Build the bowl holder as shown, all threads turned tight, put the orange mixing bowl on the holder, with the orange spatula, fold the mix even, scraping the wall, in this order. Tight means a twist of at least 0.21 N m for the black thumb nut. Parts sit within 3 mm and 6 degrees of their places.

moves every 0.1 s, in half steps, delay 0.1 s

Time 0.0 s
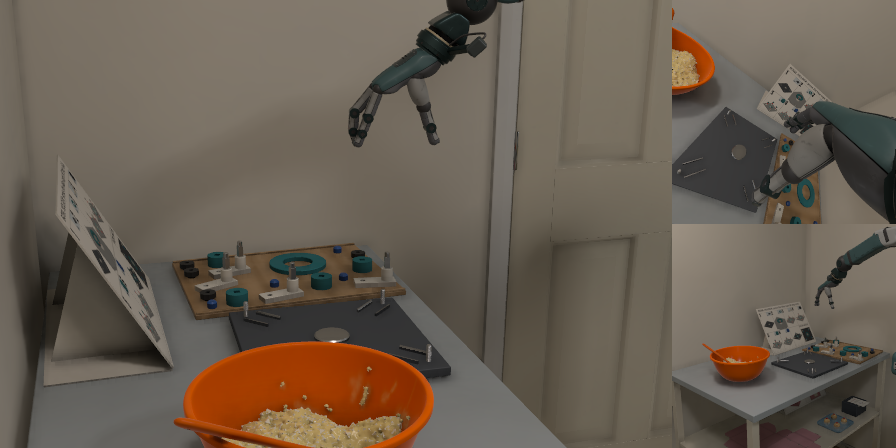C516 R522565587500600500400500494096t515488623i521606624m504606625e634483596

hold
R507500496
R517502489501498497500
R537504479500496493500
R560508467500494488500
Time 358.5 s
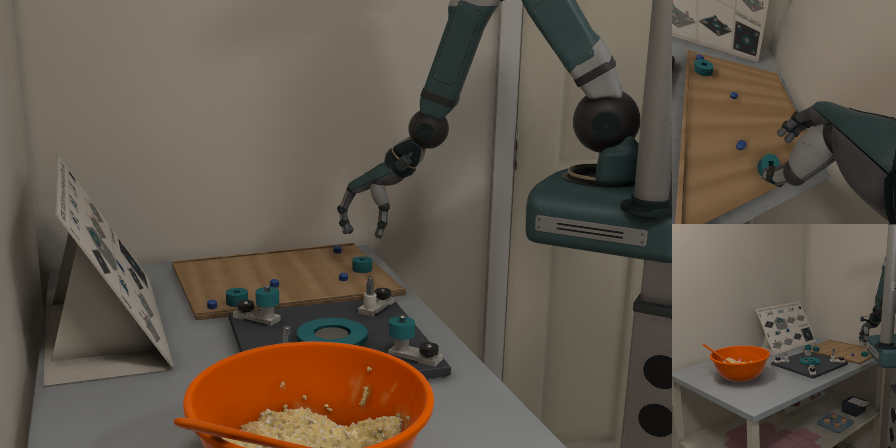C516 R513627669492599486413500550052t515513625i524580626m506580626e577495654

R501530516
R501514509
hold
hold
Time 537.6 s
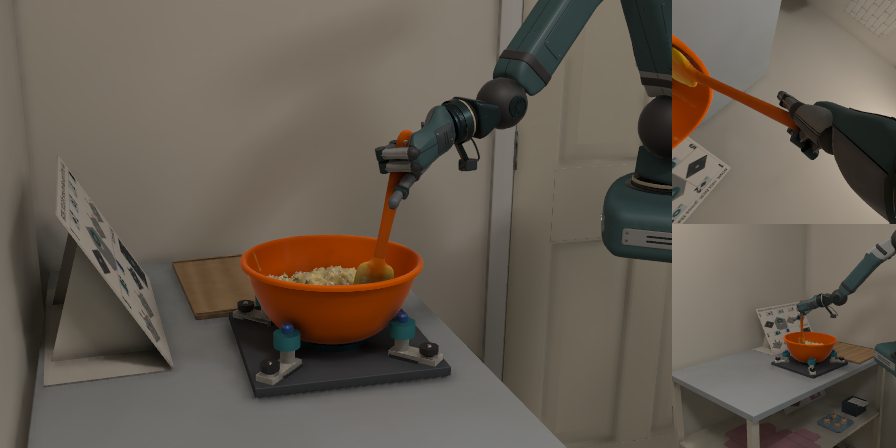C516 R509567559403519514487511401000t566595579i523546556m505545553e616488609

R535502608480520503500
R523502613482522502500
R514502616484524501500
R506504619485526498500
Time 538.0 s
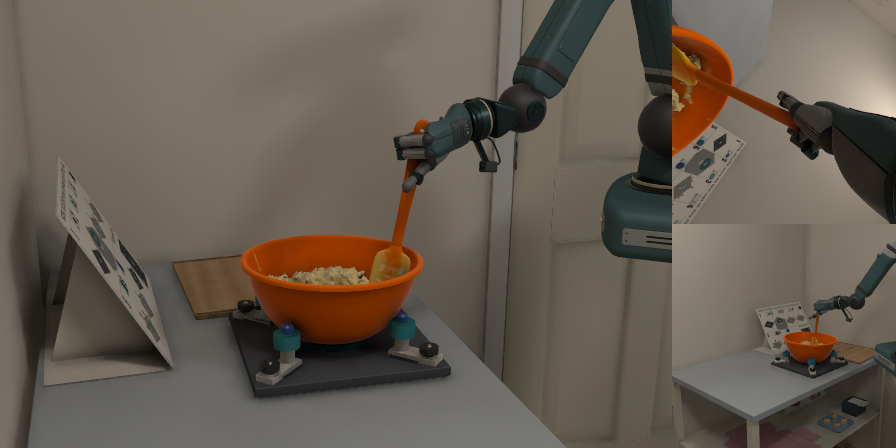C516 R517568581405519525474498403000t566595579i523546557m505545553e623485616

R499506619483528496500
R490506620483528496500
R482506618485530495500
R472508617487530494500
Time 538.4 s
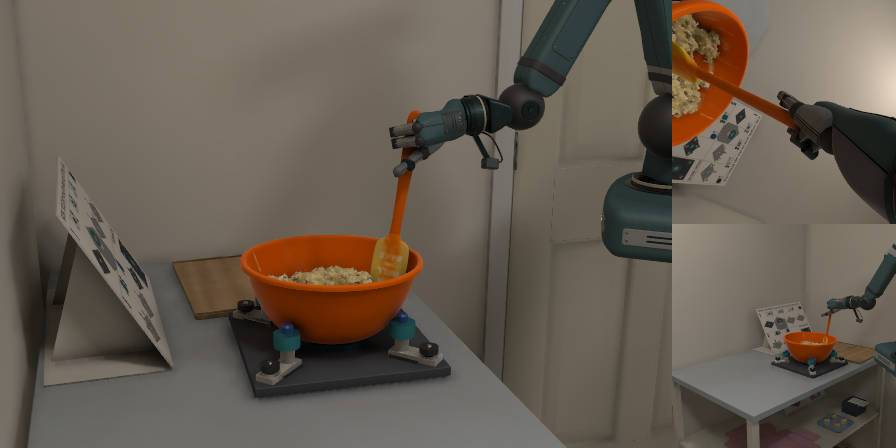C516 R517569604412525540456488411000t566595579i523546557m505545553e626484620

R461508614486530492500
R446510607485528491500
R431510597485524488500
R414512577487520487500
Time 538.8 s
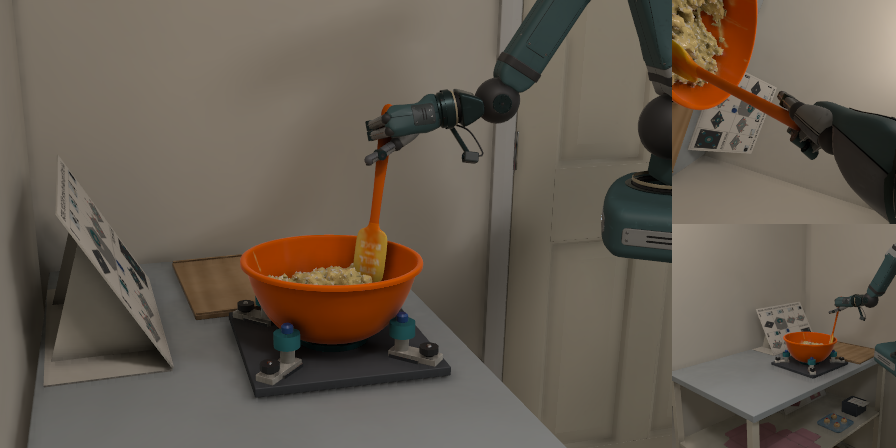C516 R508571625422534553439482422000t565596579i523546557m505545553e622485624

R401512557489514486500
R391512530489508483500
R388512509493504481500
R387510488497498483500
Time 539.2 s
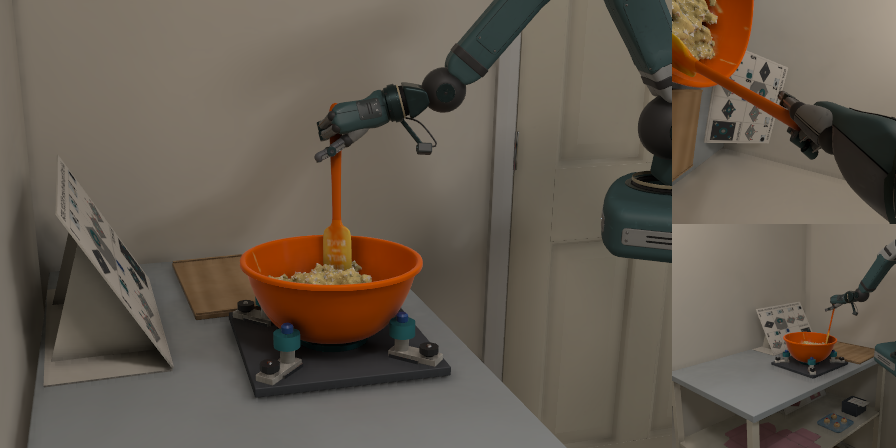C516 R488574634432548555431483430000t565596579i523546557m505545554e609490626

R389508473501494483500
R399506455505490485500
R410504439508486490500
R421502422511482491500
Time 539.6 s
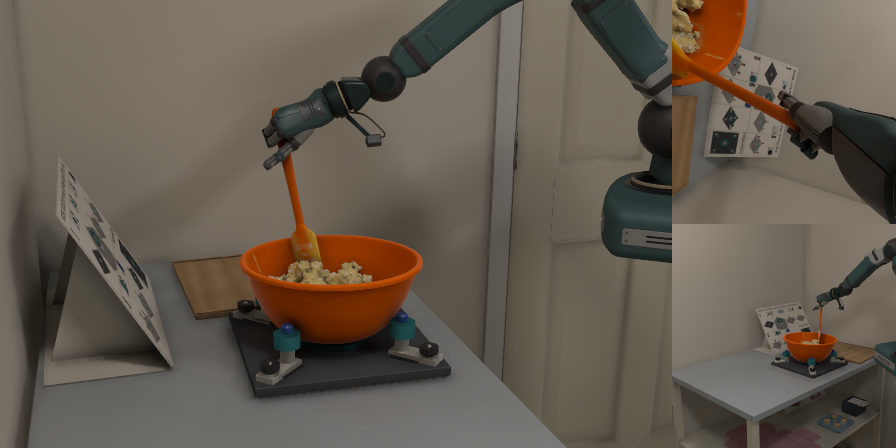C516 R466576627436556553433493426000t565596579i522546557m505545554e594498624

R427500414512482493500
R439500406513480494500
R452500408512480497500
R472500437507486500500
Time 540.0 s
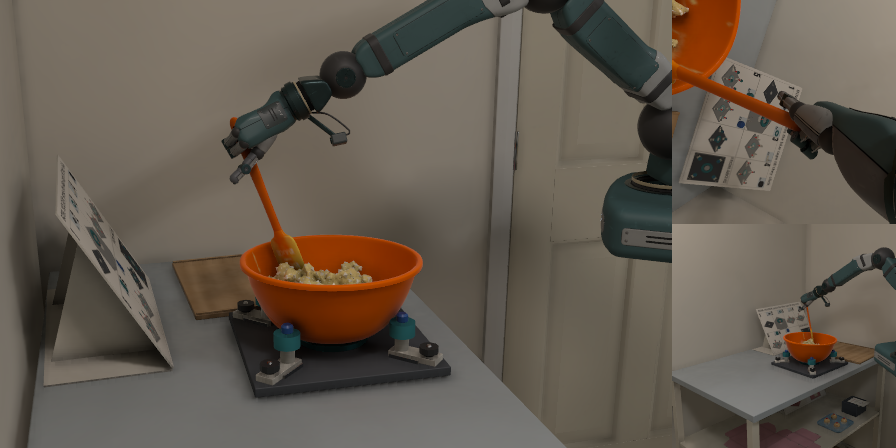C516 R452577609433556549444505418000t566595579i522546556m505545554e584507619

hold
R500498496498500504500
hold
hold
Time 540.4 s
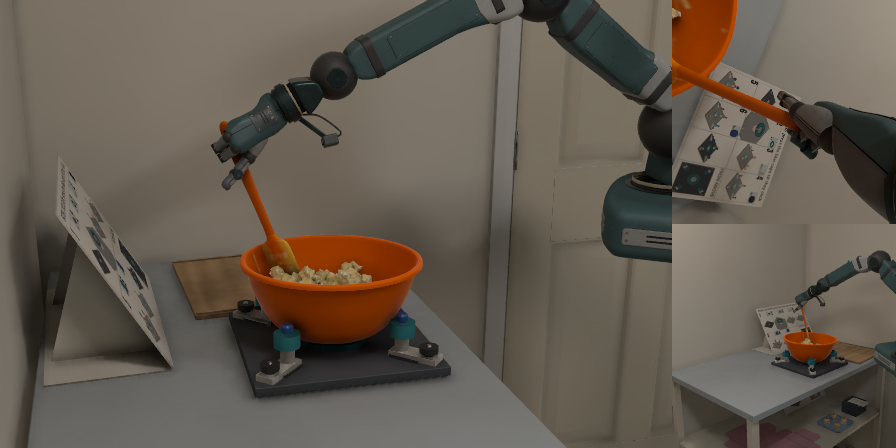C516 R450576603431555548447507415000t566595579i522546556m505545554e581511616

hold
hold
hold
hold
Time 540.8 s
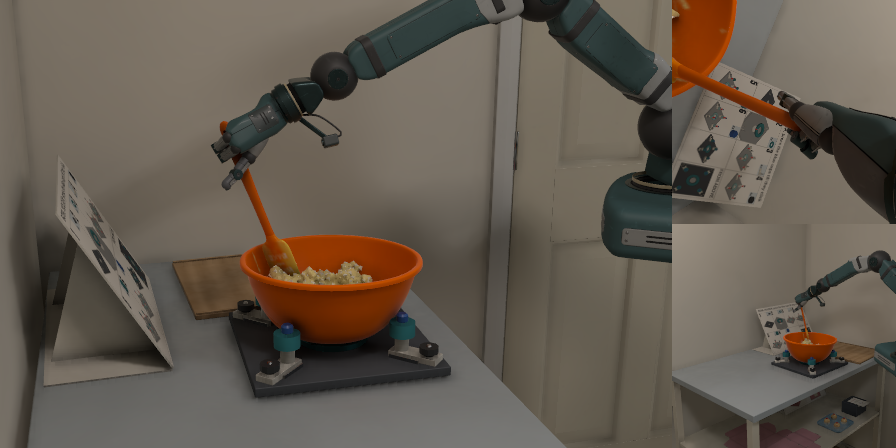C516 R450576603431555547447507415000t566595579i522546556m505545554e581511616

hold
hold
hold
hold
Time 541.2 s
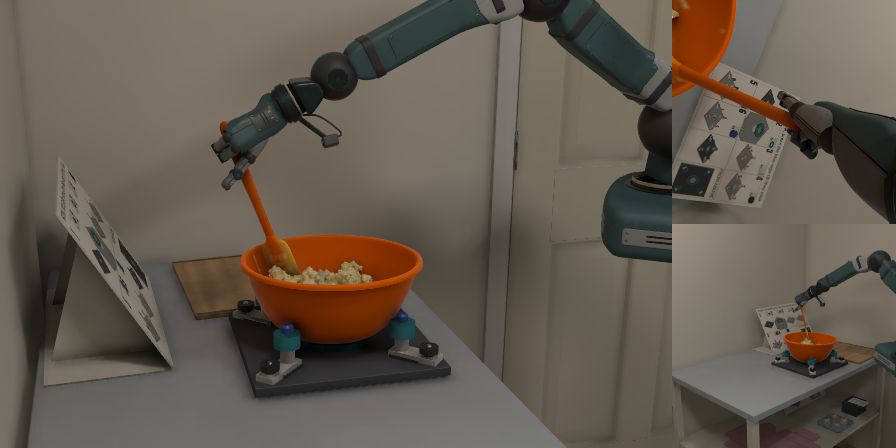C516 R450576603431555547447507415000t566595579i522546556m505545554e581511616

hold
hold
R494500457504490502500
R490500412511482503500
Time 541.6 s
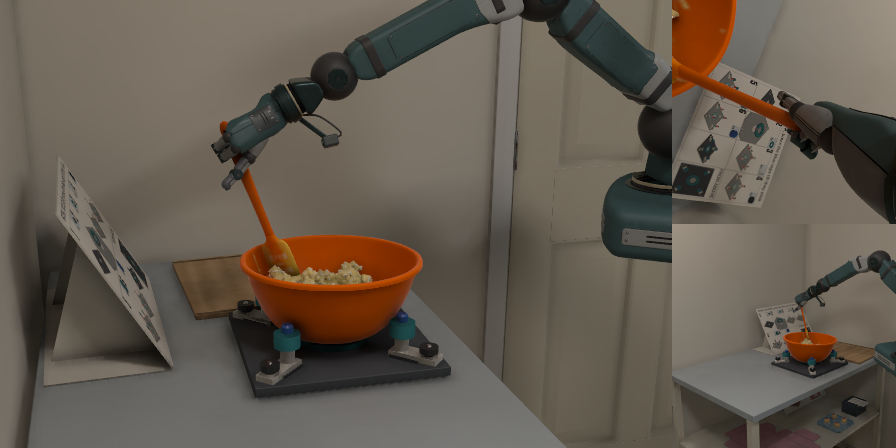C516 R450576602431555547447507415000t566595579i522546556m505545554e581511616

R493500387513476501500
R500500387511476503500
R516500391510476505500
R532498393511476507500
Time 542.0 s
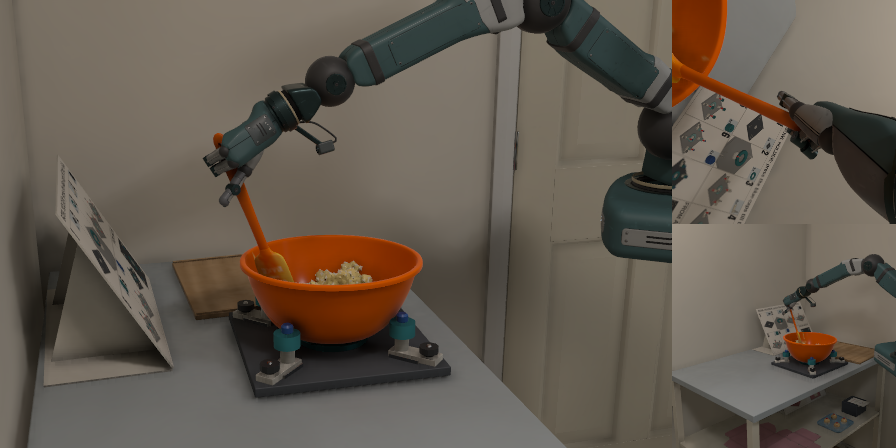C516 R449576580423550540462515409000t566595579i522546556m505545554e579515608

R551498397510476508500
R564498406510476508500
R576498415509478511500
R584498424507478512500
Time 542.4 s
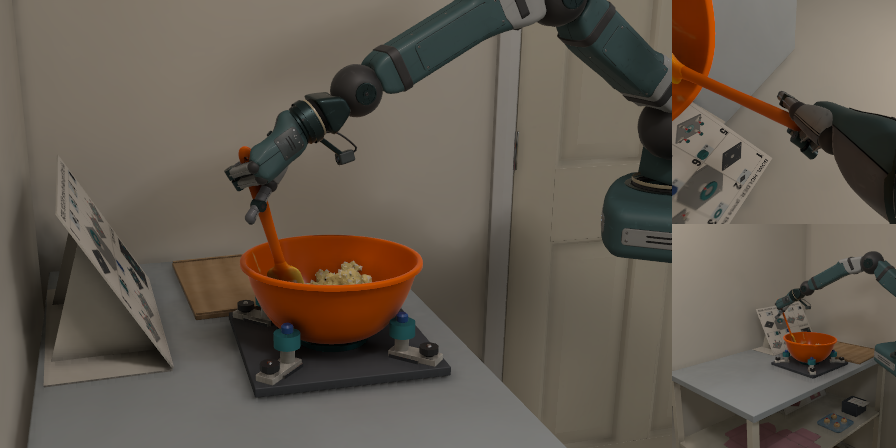C516 R459576559414542530477522405000t566595579i522546556m505545554e584511602

R596498438506480513500
R602498455502482515500
R609502482498488515500
R607508509492494514500
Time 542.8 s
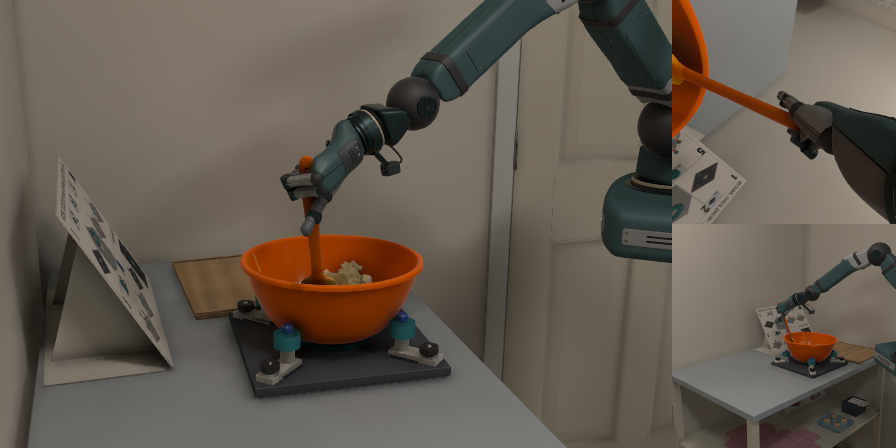C516 R479575548407531519488524404000t566595579i522546556m505545554e595503600

R579516547486504511500
R545524580482512509500
R513526600482520504500
R495524609484522501500
